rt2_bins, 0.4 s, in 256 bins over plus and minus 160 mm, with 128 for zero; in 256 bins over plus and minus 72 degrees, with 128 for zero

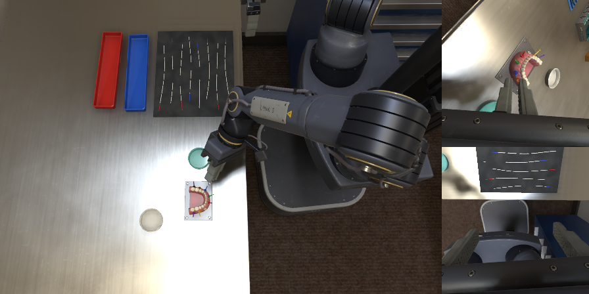R 356 -131 291, 0 0 -100, 0 -100 0, 110. L 466 176 63, 41 50 -76, 66 41 63, 8. Camera 461 345 860, -3 -29 -96, -99 10 0

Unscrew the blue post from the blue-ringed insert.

0 128 128 128 128 128 128 0 129 129 125 129 127 126 234
